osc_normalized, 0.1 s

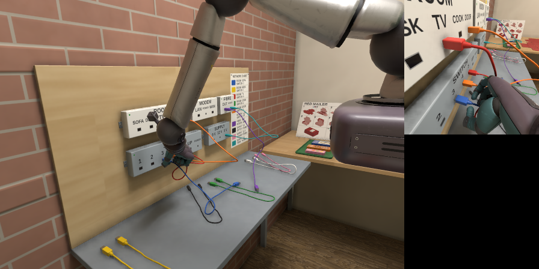R 661 30 982, 58 0 -81, 0 -100 0, 7, tips 17 31 106, 18 62 108, 7 43 74, -10 40 66, -22 39 59. Base. Camera 80 568 1278, 61 -76 -24, -79 -62 -4

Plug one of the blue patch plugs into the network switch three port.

[0.000, 0.000, 0.000, 0.000, 0.000, 0.000, 0.93, 0.000, 0.000, 0.000, 0.001, -0.007, 0.000, 0.000, 0.000, 0.000, 0.000, 0.000, 0.000, 0.000, 0.000, 0.000, 0.000, 0.000, 0.000]
